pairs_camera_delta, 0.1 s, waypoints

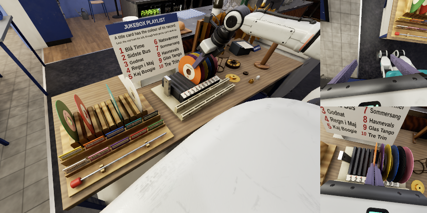R 180 -209 661, -27 30 92, 82 -43 38, 1. L -343 241 109, 0 66 75, 68 -55 49, 128. Base. Head -41 49. Camera 1303, 0 -66 -75

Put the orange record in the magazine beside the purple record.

R: position x=+0 y=+0 z=-1 rotation rx=+0.4 ry=-0.3 rz=+0.3 grip=+12 | L: position x=+0 y=+0 z=+1 | base forward=+0 left=+0 turn_left=+0.0 | head pan=+0.0 tilt=-0.1
